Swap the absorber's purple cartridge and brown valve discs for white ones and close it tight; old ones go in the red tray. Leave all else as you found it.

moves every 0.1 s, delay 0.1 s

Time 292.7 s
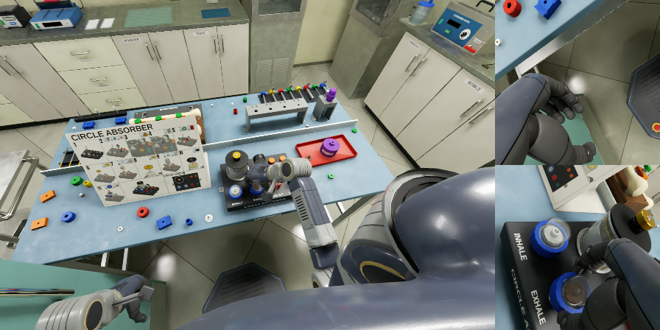C556 R509668332501600501409500542048t516515624i524578625m506578625r490542556l478541551e544634254 L429663240514588455527453416040t515481624i521426625m504426626r488425622l473423609e439602164 E482556

R500500500499446500500
R500499499499446500500
R500499500499449500500t499510499i500495500m500495499l500501500
R500499500499467500500t500503500i500498500m500499500l500501500
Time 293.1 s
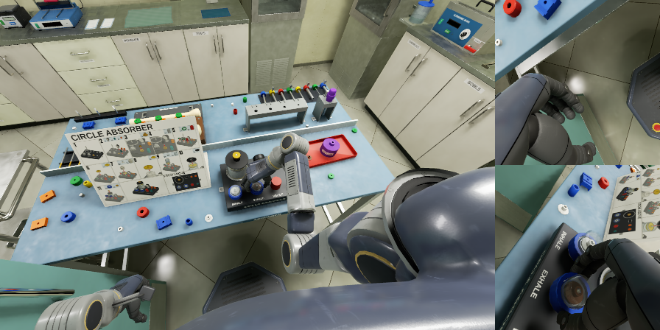C556 R509668332500600501406500465048t516515624i524578625m506578625r490543556l478541551e531631274 L429663240514588455527453416040t515481624i521426625m504426626r488425622l473423609e439602164 E482556

R500499499499486500500t500499500i500501500m500501500l500499500
Rt499498500i500502500m500502500l500499500
R501499499499502500500t499497500i500503500m500503500
R501499499500521500500i500503500m500504500
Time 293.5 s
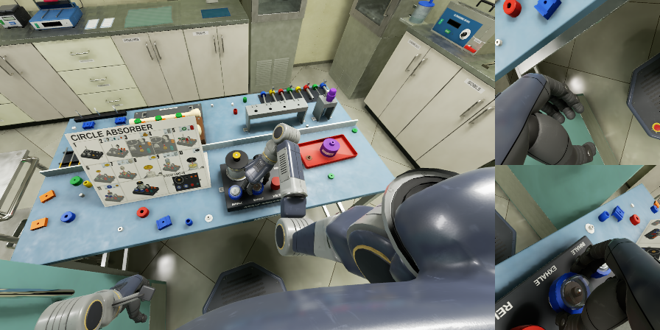C556 R509668332500600500416500446052t517512624i524580625m506580625r490543556l478541551e531630276 L429663240514588455527453416040t515481624i521426625m504426626r488425622l473423609e439602164 E482556

R500500499500542499500r500499501l501500501
R501500498500553500500t499499500i500502500r500500503l501498503
R501499499500555500500r500499504l501499505
R501499499500554500500r500498507
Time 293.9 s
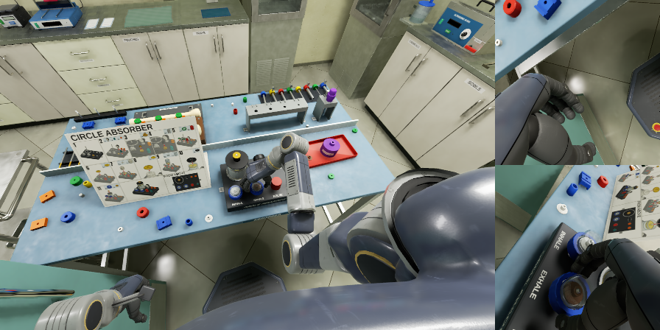C556 R509668332501600500400501506057t516511624i524583625m506583625r490542558l478539553e540634258 L429663240514588455527453416040t515481624i521426625m504426626r488425622l473423609e439602163 E482556

R501500500501552500500l501500502
R500500500501548501500r500499505l500500502
R499500499501544501500r500500502l500500502
R499500499500543500500
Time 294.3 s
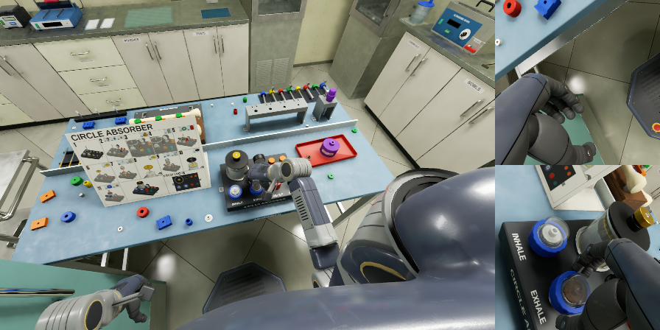C556 R509668332500600500431501572058t516510624i524583625m506583625r490540565l478539557e555632244 L429663240514588455527453416040t515481624i521426625m504426626r488425622l473423609e439602164 E482556

R499500499500542500500r500500501l501500502
R500500500500542500500
R500500500500545500500
R500499501501548500500
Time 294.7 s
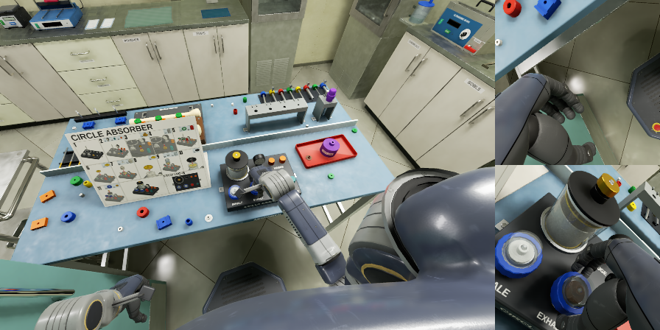C556 R509668332500600499487501599058t516510624i524583625m506583625r490540566l479539559e557632245 L429663240514588455527453416040t515481624i521426625m504426626r488425622l473423609e439602164 E482556

R501499501501551500500
R501499500500553500500
R501500500500555500500
R501500500500556500500
